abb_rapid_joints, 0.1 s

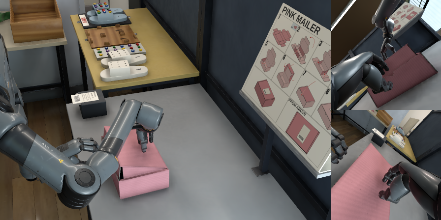R joints 40 46 -47 107 76 -63 -27, 533 -47 132, 1 0 -100, 17 99 0, 27, tips 18 25 123, 25 68 124, 6 68 125, -14 68 121. L joints 4 25 -83 101 -82 -85 104, 356 -25 93, 77 3 -64, -64 -2 -77, 32, tips 17 -23 123, 26 -73 125, 6 -70 124, -15 -72 121. Torso joints 719. Base. Camera 227 -1181 1053, 27 79 -55, 95 -32 1
T_ROB_R: MoveAbsJ [40.1,45.5,-47.5,106.6,76.0,-62.6,-27.3], vmax, fine, tool0;
T_ROB_R: g_MoveTo 26.7;
T_ROB_R: Set_thumb [17.7,24.7,123.5];
T_ROB_R: Set_index [25.4,67.7,123.8];
T_ROB_R: Set_middle [5.6,68.0,125.0];
T_ROB_R: Set_ring [-14.5,68.3,121.2];
T_ROB_L: MoveAbsJ [3.6,25.4,-82.9,100.9,-81.7,-84.5,103.8], vmax, fine, tool0;
T_ROB_L: g_MoveTo 31.9;
T_ROB_L: Set_thumb [17.1,-22.9,123.4];
T_ROB_L: Set_index [25.9,-72.7,124.5];
T_ROB_L: Set_middle [5.6,-69.8,124.3];
T_ROB_L: Set_ring [-14.8,-72.2,121.2];
Set_torso [718.7];
Set_base [0.0,0.0,0.0];

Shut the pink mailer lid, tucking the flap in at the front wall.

T_ROB_R: MoveAbsJ [37.2,49.2,-46.8,115.1,73.8,-62.8,-22.1], vmax, fine, tool0;
T_ROB_R: g_MoveTo 25.6;
T_ROB_R: Set_thumb [17.6,25.5,123.5];
T_ROB_R: Set_index [25.4,67.7,124.8];
T_ROB_R: Set_middle [5.6,67.9,125.0];
T_ROB_R: Set_ring [-14.5,68.2,121.2];
T_ROB_L: MoveAbsJ [1.9,33.8,-83.4,107.2,-82.7,-87.5,104.4], vmax, fine, tool0;
T_ROB_L: g_MoveTo 29.0;
T_ROB_L: Set_thumb [17.1,-23.3,123.4];
T_ROB_L: Set_index [25.9,-71.1,124.5];
T_ROB_L: Set_middle [5.6,-69.7,124.3];
T_ROB_L: Set_ring [-14.8,-68.1,121.2];
